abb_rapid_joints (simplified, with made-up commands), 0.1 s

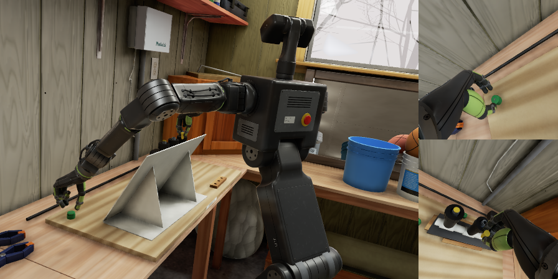R joints 79 7 -87 88 47 -73 62, 512 101 217, -1 0 -100, 92 38 -1, 1, tips 15 40 125, 24 61 126, 6 50 125, -10 41 61, -22 40 55. L joints 83 110 -128 92 42 -17 65, 227 670 65, 0 0 -100, -76 -65 0, 32, tips 14 -23 124, 23 -70 126, 6 -70 125, -10 -40 66, -21 -39 60. Torso joints 458. Base. Camera -830 901 584, 79 -56 -24, -55 -83 12
T_ROB_R: MoveAbsJ [79.5,7.3,-86.7,88.1,47.5,-72.8,62.4], v10, fine, tool0;
T_ROB_R: g_MoveTo 1.3;
T_ROB_R: Set_thumb [14.8,39.6,124.5];
T_ROB_R: Set_index [24.0,61.3,125.5];
T_ROB_R: Set_middle [6.3,50.4,124.8];
T_ROB_R: Set_ring [-9.9,41.0,60.9];
T_ROB_R: Set_little [-21.7,40.1,54.8];
T_ROB_L: MoveAbsJ [83.4,110.4,-127.5,92.2,41.7,-16.7,65.2], v10, fine, tool0;
T_ROB_L: g_MoveTo 31.9;
T_ROB_L: Set_thumb [14.4,-23.5,124.2];
T_ROB_L: Set_index [23.5,-70.5,125.5];
T_ROB_L: Set_middle [6.0,-70.3,125.2];
T_ROB_L: Set_ring [-9.8,-40.3,66.1];
T_ROB_L: Set_little [-21.1,-38.8,59.6];
Set_torso [457.8];
Set_base [0.0,0.0,0.0];

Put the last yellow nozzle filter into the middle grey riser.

T_ROB_R: MoveAbsJ [81.5,2.3,-84.6,77.6,50.3,-70.9,56.7], v500, fine, tool0;
T_ROB_R: g_MoveTo 0.0;
T_ROB_R: Set_thumb [15.5,43.8,122.9];
T_ROB_R: Set_index [22.9,57.4,124.7];
T_ROB_R: Set_middle [6.3,50.1,124.6];
T_ROB_R: Set_ring [-10.0,40.4,60.8];
T_ROB_R: Set_little [-21.5,40.1,54.6];
T_ROB_L: MoveAbsJ [83.4,110.5,-127.5,92.3,41.6,-16.7,65.2], v10, fine, tool0;
T_ROB_L: g_MoveTo 32.1;
T_ROB_L: Set_thumb [14.6,-23.4,124.2];
T_ROB_L: Set_index [23.5,-70.6,125.6];
T_ROB_L: Set_middle [6.0,-70.5,125.3];
T_ROB_L: Set_ring [-9.9,-39.6,65.6];
T_ROB_L: Set_little [-20.4,-38.8,59.5];
Set_base [0.0,-0.1,0.0];
